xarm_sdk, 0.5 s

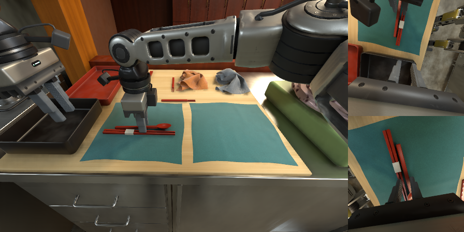R 436 88 23, 0 0 -100, 100 -3 0, 22. L 387 251 110, -1 -18 -98, -100 3 0, 26. Base. Head 0 40. Camera 125 0 315, 77 0 -64, 0 -100 0
right.set_servo_cartesian([435.7, 88.2, 22.6, 179.9, -0.1, 88.3])
right.set_gripper_position(167)
left.set_servo_cartesian([386.8, 251.1, 110.0, 180.0, -10.1, -91.7])
left.set_gripper_position(201)
base.move(0.0, 0.0, 0.0)
head.move(0.0, 39.9)

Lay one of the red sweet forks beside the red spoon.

right.set_servo_cartesian([439.0, 86.0, 43.8, 180.0, -0.6, 88.3])
left.set_servo_cartesian([386.8, 251.0, 109.9, 180.0, -10.1, -91.8])
base.move(0.2, 0.0, 0.0)
